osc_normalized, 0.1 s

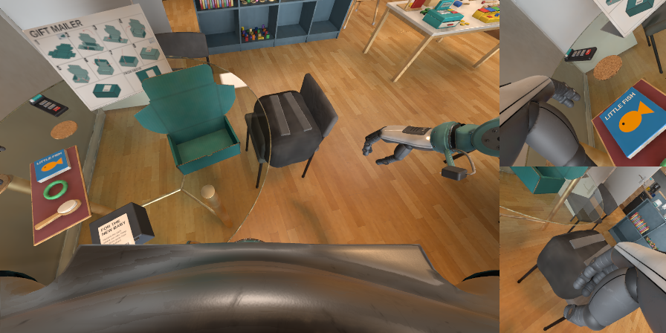R 400 -363 150, 0 0 -100, 82 57 0, 24, tips 15 27 124, 21 66 125, 4 66 125. L 388 764 120, 4 -2 -100, -84 -55 -2, 96, tips 15 19 120, 21 -112 120, 4 -113 122. Base. Head 0 62. Camera 144 0 564, 47 0 -88, 0 -100 0

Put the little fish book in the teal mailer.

[0.000, 0.000, 0.000, 0.000, 0.000, 0.000, 0.50, 0.000, 0.000, 0.000, 0.000, 0.000, 0.000, 0.000, 0.000, 0.000, 0.024, -0.018, -0.029, -0.007, 0.013, -0.002, -1.00, 0.000, 0.000, 0.000, 0.000, 0.000, 0.000, 0.000, 0.000, 0.000, 0.000, 0.000, 0.000, 0.000, 0.000]
